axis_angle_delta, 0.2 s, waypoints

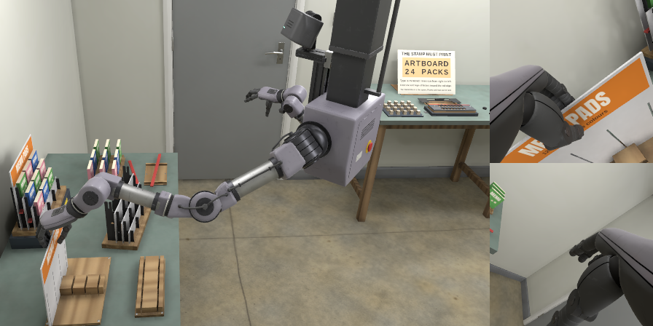R 537 -354 295, 55 -21 -80, 83 24 51, 96, tips 15 -12 123, 26 105 124, 5 106 125, -16 106 122, -40 102 103. L 563 763 226, 13 10 -99, -78 -60 -16, 15, tips 15 -32 124, 22 -62 126, 5 -62 125, -12 -62 122, -31 -63 109. Base. Camera -495 1460 1189, 44 -75 -50, -84 -54 6

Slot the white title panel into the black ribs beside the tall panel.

right position: 0.0 0.0 0.0; rotation: -0.82 0.15 -0.55 0.2; thumb: 0.0 0.0 0.0; index: 0.0 0.0 0.0; ring: 0.0 0.0 0.0
left position: 0.0 0.0 0.1; rotation: 0.72 0.69 0.04 0.4; gripper: 1.5; thumb: 0.0 0.0 0.0; index: 0.0 -0.1 0.1; middle: 0.0 0.0 0.1; ring: 0.0 0.0 0.0; little: 0.0 0.0 0.0
base: 0.1 0.0 0.0
